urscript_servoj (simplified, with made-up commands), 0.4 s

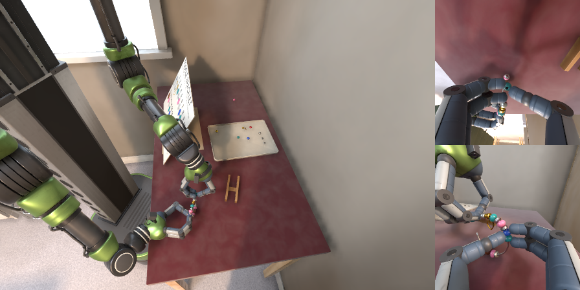R joints 14 3 39 86 -86 -55, 472 -95 58, 80 60 1, 59 -79 16, 5, tips 0 -11 128, 12 11 130, -12 10 130. L joints -33 -2 88 -21 -51 -118, 460 -25 62, 2 -30 -95, 97 25 -6, 2, tips 0 10 129, 12 -11 132, -12 -7 130. Torso joints 755. Base. Camera 625 -303 732, -20 61 -77, 94 35 2
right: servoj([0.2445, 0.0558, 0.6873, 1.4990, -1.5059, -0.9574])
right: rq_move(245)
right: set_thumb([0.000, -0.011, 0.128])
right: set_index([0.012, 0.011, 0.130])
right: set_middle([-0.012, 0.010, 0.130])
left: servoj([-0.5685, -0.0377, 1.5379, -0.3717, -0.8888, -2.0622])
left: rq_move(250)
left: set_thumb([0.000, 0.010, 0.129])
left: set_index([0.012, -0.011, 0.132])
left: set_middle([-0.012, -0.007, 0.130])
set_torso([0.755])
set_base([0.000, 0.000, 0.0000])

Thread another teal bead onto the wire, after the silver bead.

right: servoj([0.2445, 0.0552, 0.6881, 1.4991, -1.5061, -0.9570])
right: rq_move(255)
right: set_thumb([0.000, -0.008, 0.127])
right: set_index([0.012, 0.006, 0.127])
right: set_middle([-0.012, 0.007, 0.128])
left: servoj([-0.5704, -0.0288, 1.4905, -0.3657, -0.8360, -2.0701])
left: rq_move(255)
left: set_thumb([0.000, 0.009, 0.129])
left: set_index([0.012, -0.007, 0.129])
set_base([0.000, 0.000, -0.0001])
